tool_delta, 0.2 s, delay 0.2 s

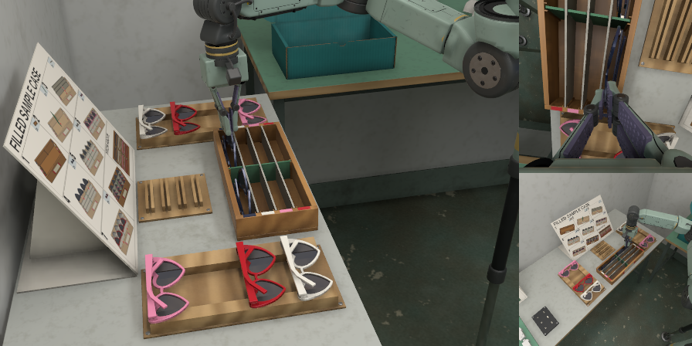R -82 606 1183, 4 100 -4, -95 2 -31, 4. Base. Camera 693, -2 52 85, 100 3 0

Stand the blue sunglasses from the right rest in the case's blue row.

R499500510500500500515 B500500500
